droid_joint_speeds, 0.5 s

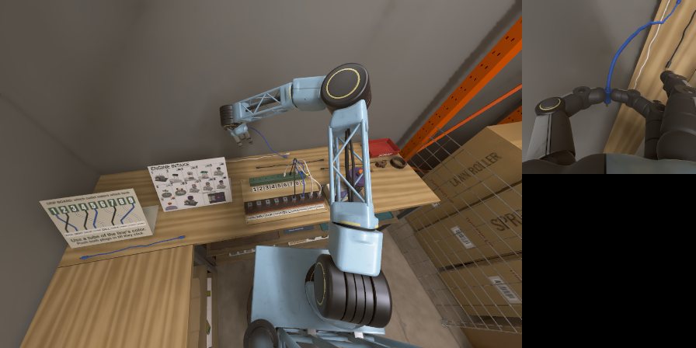R joints 5 57 59 95 77 -58 74, 839 374 339, 65 -2 -76, -70 -40 -59, 5, tips 0 -17 158, 30 94 176, 0 12 161, -30 94 176. Torso joints 661. Base. Head 3 53. Camera 14 208 1004, 60 3 -80, 5 -100 0

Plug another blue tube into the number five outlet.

[-0.02, -0.25, -0.30, 0.34, -0.87, -0.47, 0.76, 1.00, 0.000, 0.000, 0.000, 0.000, 0.000, 0.000, 0.000, -0.002, -0.002, 0.000, 0.000, 0.000, -0.001, 0.000, 0.000, 0.000, 0.00, 0.00]
